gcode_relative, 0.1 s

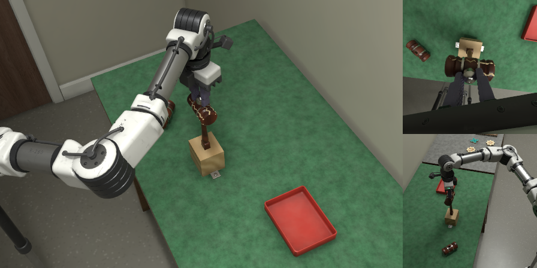R 755 13 266, 0 0 -100, 48 -88 0, 23. Camera 557 -844 1189, 14 62 -77, 95 -30 -8

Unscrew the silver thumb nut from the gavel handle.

G91 G1 X-0.1 Y-0.4 Z0.1 A0.1 B0.0 C12.3 S0.0
